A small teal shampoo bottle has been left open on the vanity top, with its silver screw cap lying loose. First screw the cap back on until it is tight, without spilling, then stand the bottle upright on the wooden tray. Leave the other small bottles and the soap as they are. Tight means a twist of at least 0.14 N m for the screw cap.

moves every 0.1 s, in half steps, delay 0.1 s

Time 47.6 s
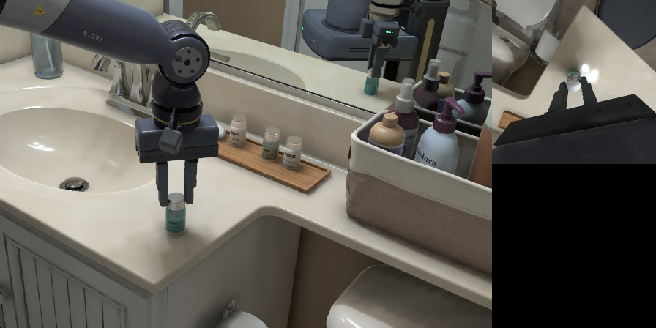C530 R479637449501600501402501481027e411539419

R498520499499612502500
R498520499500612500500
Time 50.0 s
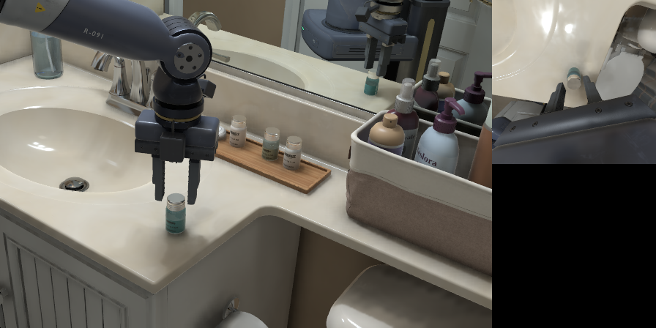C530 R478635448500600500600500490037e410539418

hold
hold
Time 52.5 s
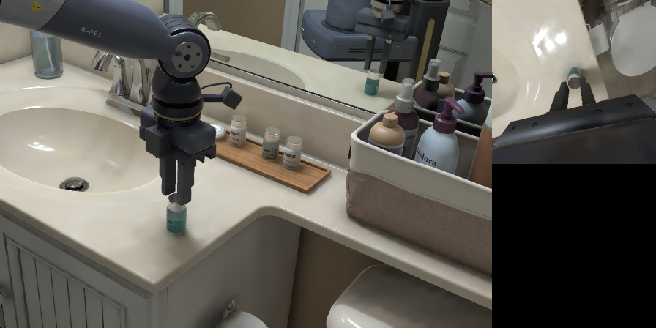C530 R479635448502600504573501432028e409538417

R494490495538486468500
R495492494534488470500
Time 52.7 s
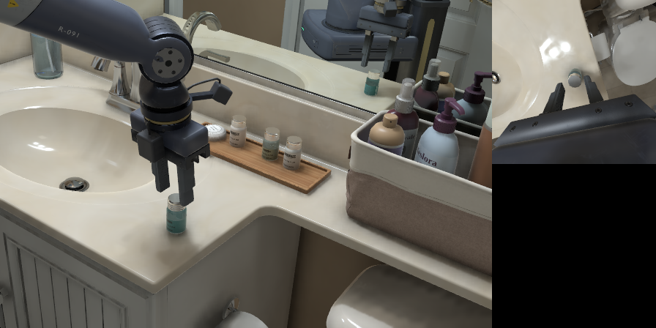C530 R478634448511598515576501436040e404534413

R496496492525492479500
R498500496513496489500
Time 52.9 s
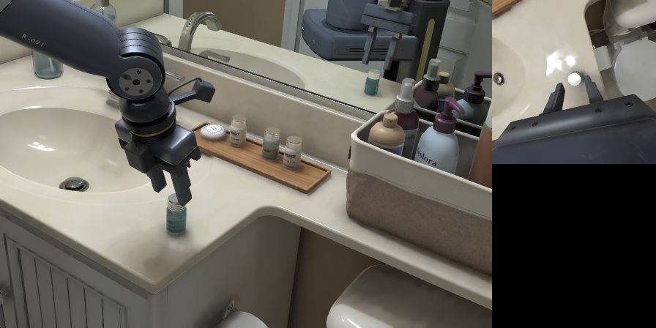C530 R477633447521594528579500439040e400530409

hold
hold
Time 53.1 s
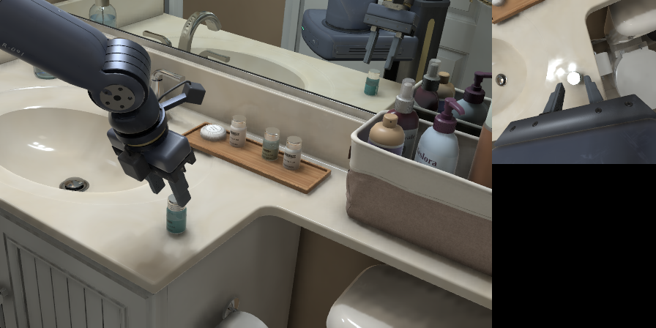C530 R477633447525591534580500441040e399529408

R500500500500500500500
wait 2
R497500500
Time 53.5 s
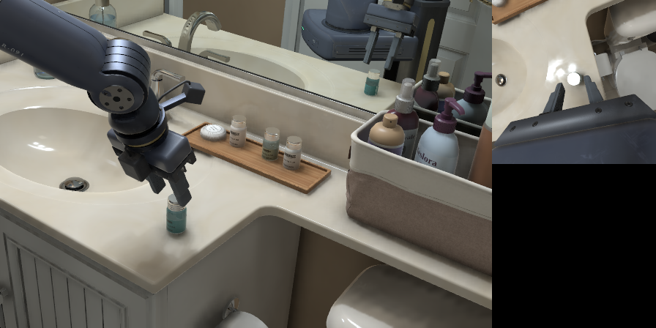C530 R477633447525591534581500441040e399529408

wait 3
R502508504
R506518509
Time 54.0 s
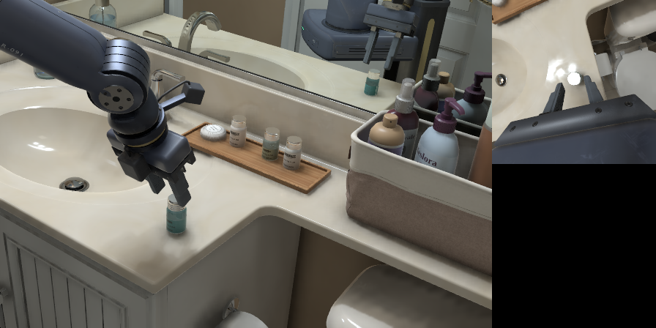C530 R477633447525591534581500441040e399529408

R507524510
R506522509
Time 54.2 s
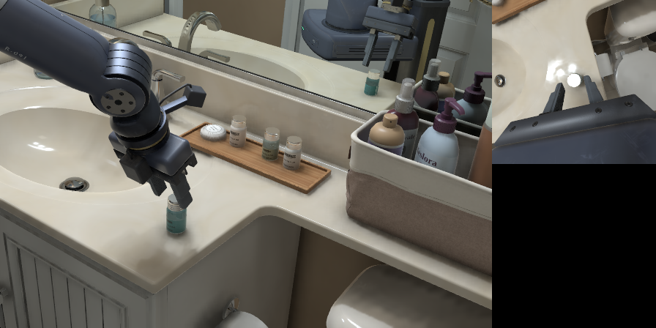C530 R478635448525591534581500441040e400530409

R504512505
hold
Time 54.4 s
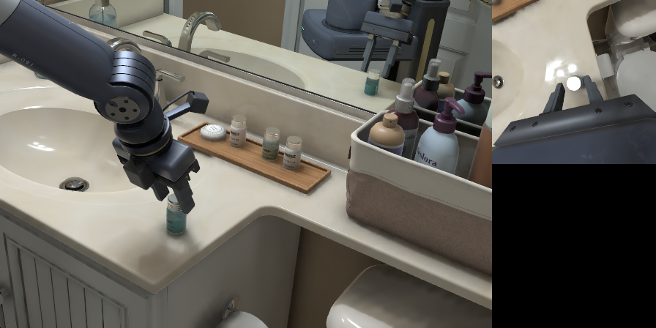C530 R479638449525591534581500441040e402531409

hold
R497498500500500500460
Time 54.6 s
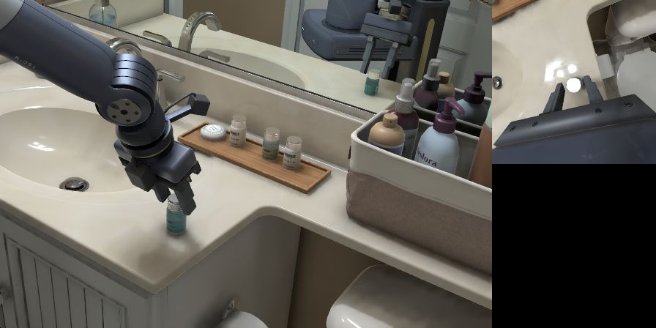C530 R479638449525591534581500441040e403532410

hold
hold
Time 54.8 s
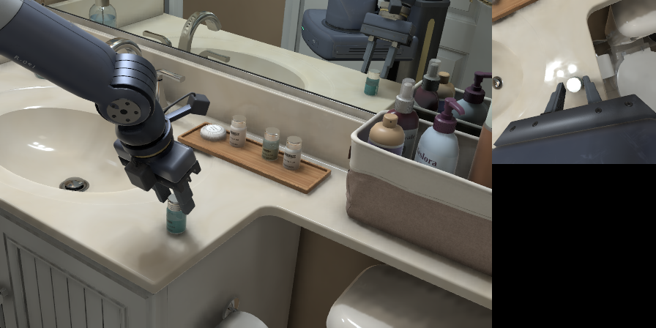C530 R479638449525591534581500441032e403532410

R500500500
hold
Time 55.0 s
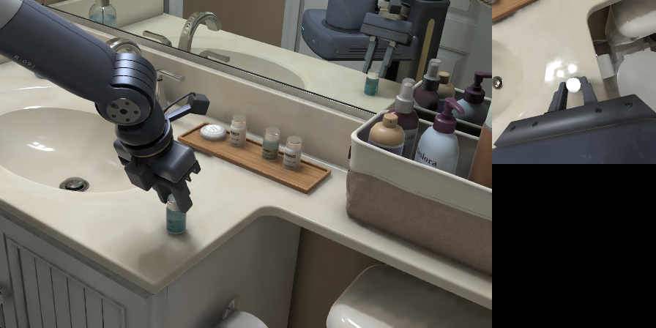C530 R479638449525591534581500441028e403532410

hold
R500484500
R502468504
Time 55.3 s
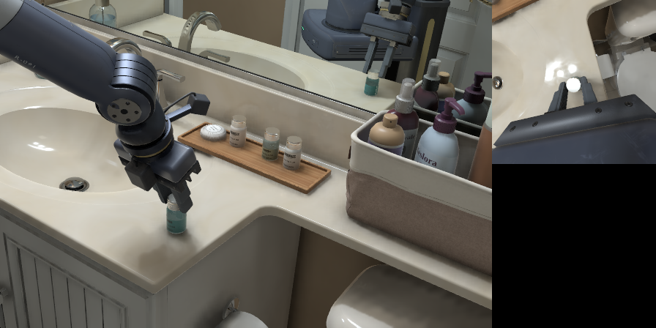C530 R479638449525591534581500441028e403532410

R508452523
R517446544
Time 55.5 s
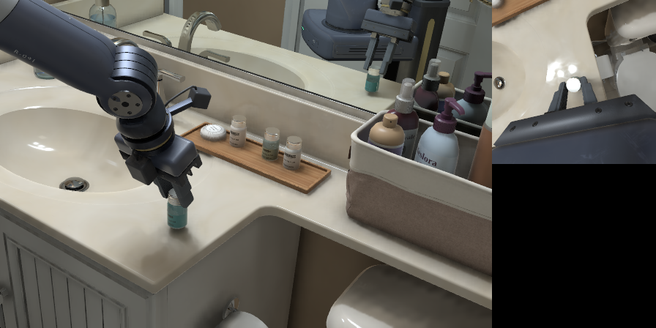C530 R479635449525591534580500441028e401531409

R528462567
R535486585500498500500
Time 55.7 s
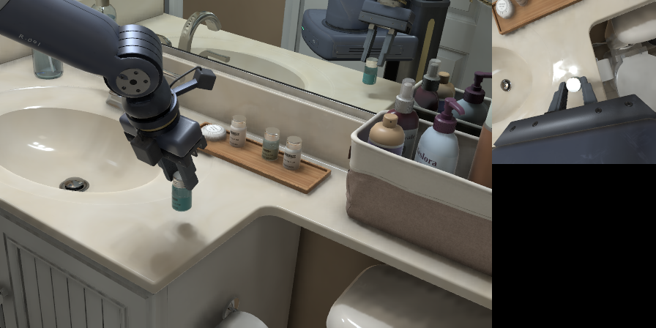C530 R481629454525591534581500441028e400530411

R539498590
R538500591501498498500
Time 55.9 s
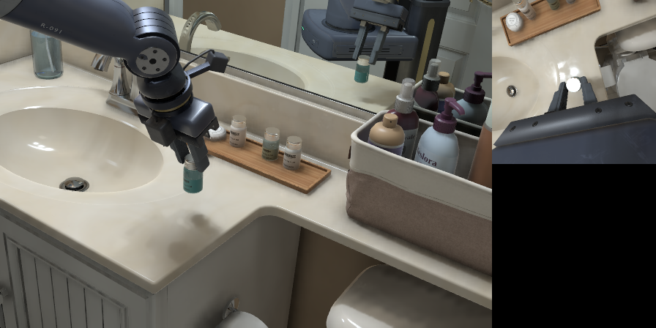C530 R485627463524591534581500441028e403533415

R537500589
R537500589501498498500
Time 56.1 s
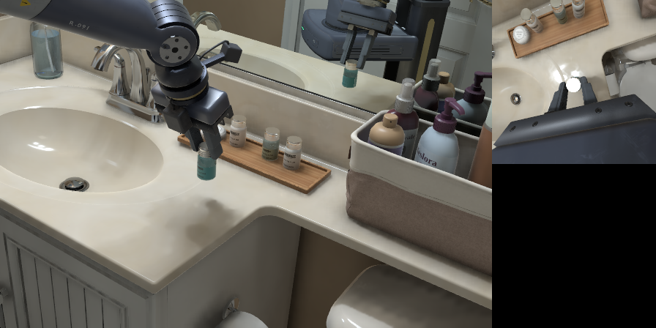C530 R490627473524591534581500442028e407538420

R538500591
R537500589
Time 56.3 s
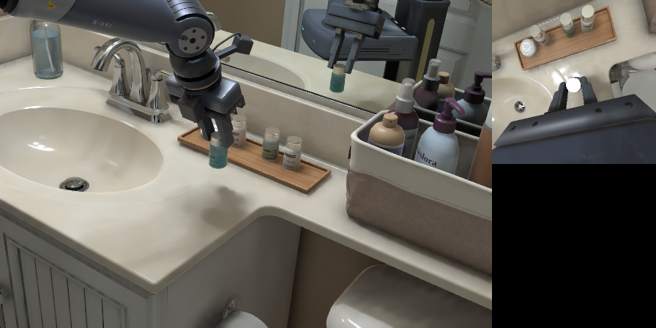C530 R494627483524591534582500442028e411543425

R535504585
R533508578
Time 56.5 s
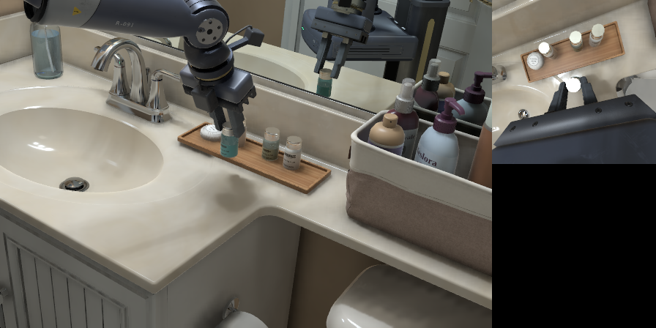C530 R498627493524591534582500443028e416550431

R522514555
R513516529
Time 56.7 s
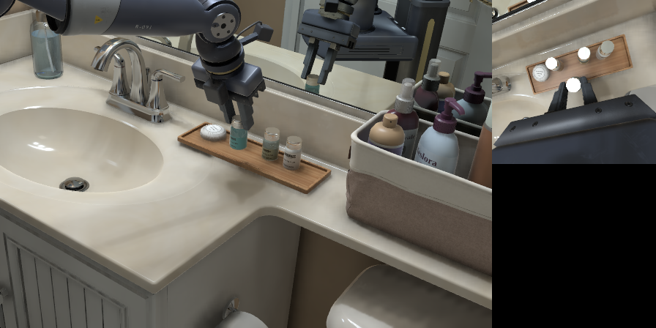C530 R502628502524591534582500443028e419558437

R505508511
R500502503
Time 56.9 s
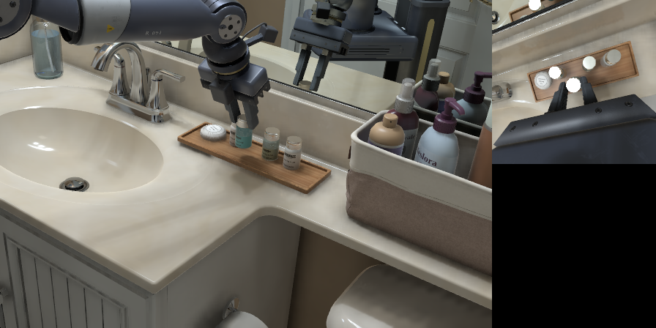C530 R504630506524591534582500443028e421562439

hold
R498498499500498500500
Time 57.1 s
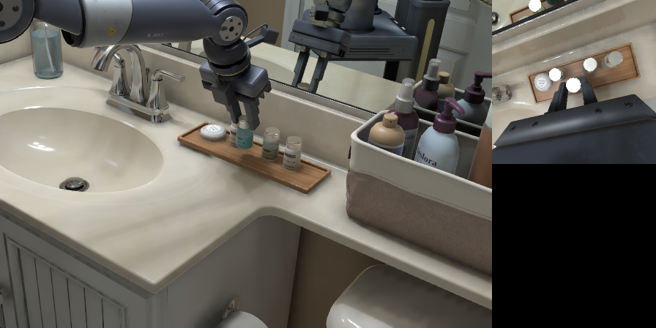C530 R504631506524591535582500443028e421563439

hold
hold
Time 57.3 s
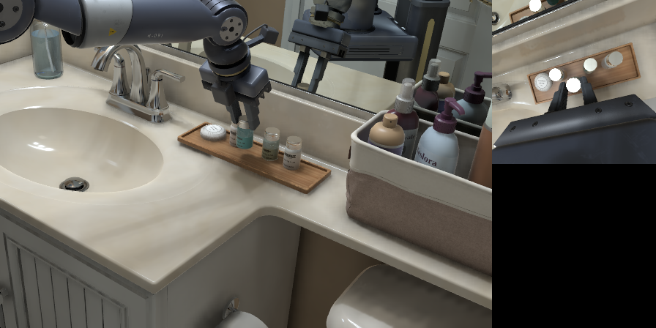C530 R504631506524591535582500443028e421563439

R497504498
R497512498
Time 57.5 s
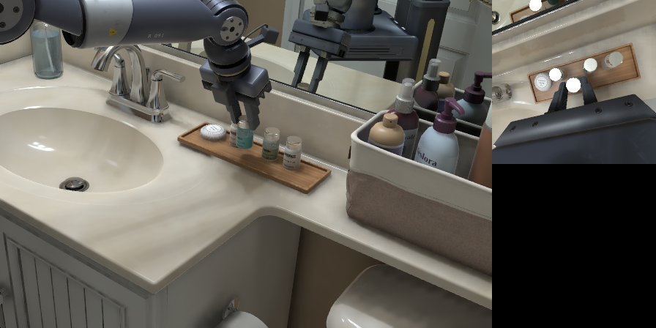C530 R504631506524591535582500443028e422563439

R498518499
R498520499
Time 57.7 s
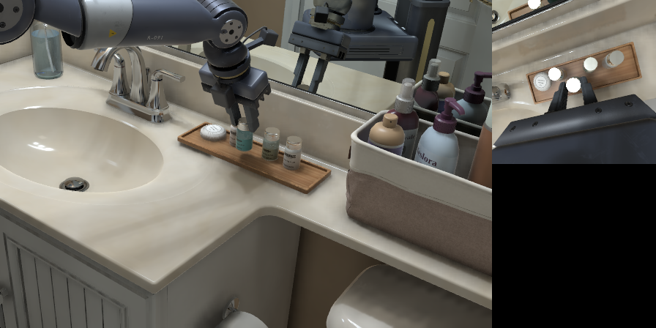C530 R504632506524591535582500443028e422563439

R498516499
R497510498
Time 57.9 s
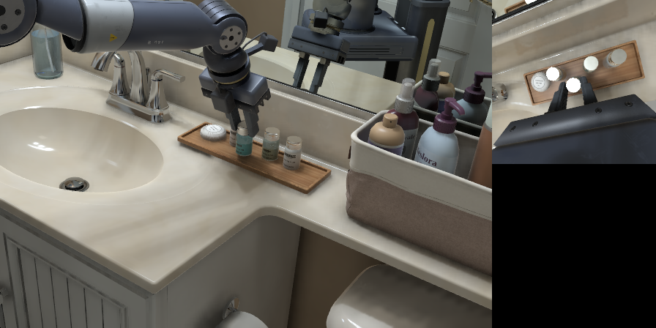C530 R504635506524591535582500443028e422564440

R497504498
hold
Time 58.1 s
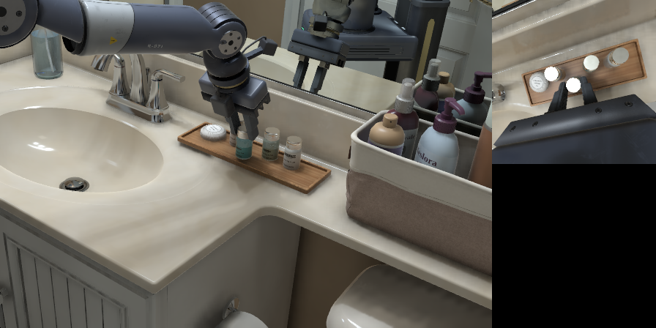C530 R504636506524591535582500443028e422564440

hold
R498500499500500500510
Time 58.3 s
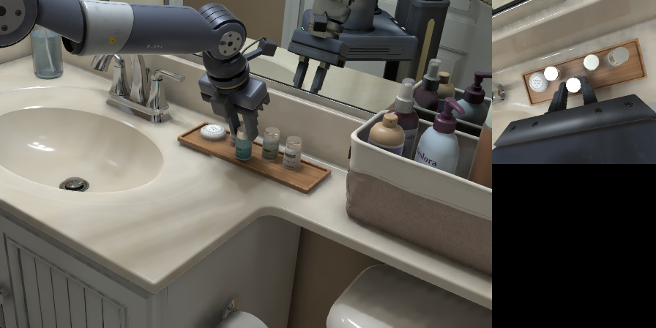C530 R504636506524591535582500443028e422564440

hold
hold
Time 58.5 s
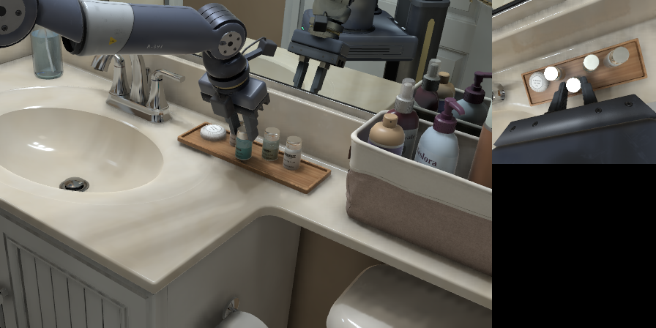C530 R504636506524591535582500443028e422564440

hold
R497488498
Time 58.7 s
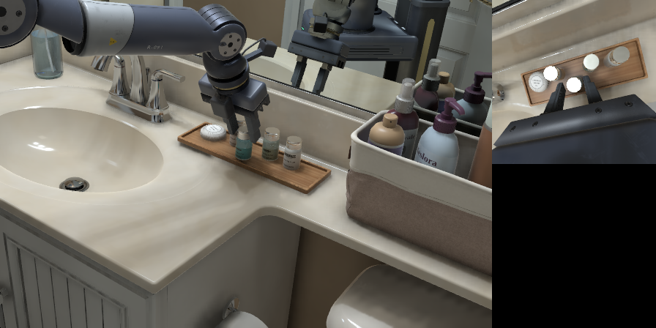C530 R504637506524591535582500443038e422564440

R495474494
R491454486
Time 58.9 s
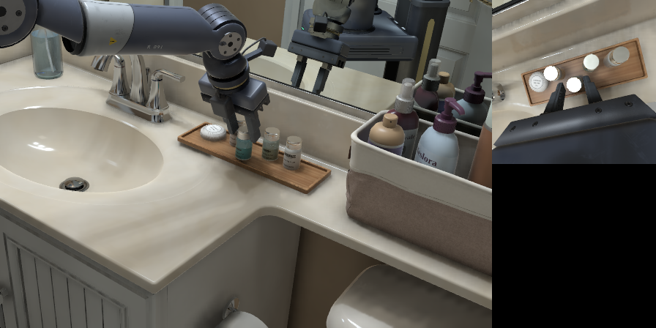C530 R504636506524591535582500443038e422564439

R487430481
R484416478500500500525
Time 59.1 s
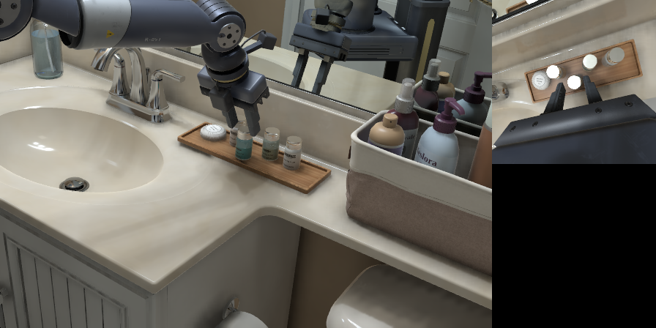C530 R503631505524591535582500443038e421561438

R482410477
R483410476500500500536
